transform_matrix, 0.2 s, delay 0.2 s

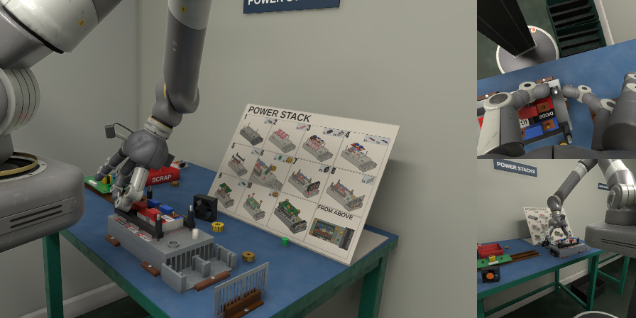R 348 68 81, -39 29 -87, 54 84 4, 21, tips 0 -23 157, 30 122 159, 0 21 160, -30 123 159. Base. Camera -209 -564 391, 84 49 -24, 52 -85 6
matrix: -0.746 0.541 -0.389 0.348 0.458 0.840 0.290 0.068 0.484 0.038 -0.874 0.081; gripper: 0.021; thumb: 0.000 -0.023 0.157; index: 0.030 0.122 0.159; middle: 0.000 0.021 0.160; ring: -0.030 0.123 0.159
base: 0.000 0.000 0.000

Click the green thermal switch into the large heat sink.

matrix: -0.746 0.541 -0.389 0.348 0.458 0.840 0.290 0.068 0.484 0.038 -0.874 0.083; index: 0.030 0.125 0.157; ring: -0.030 0.124 0.158
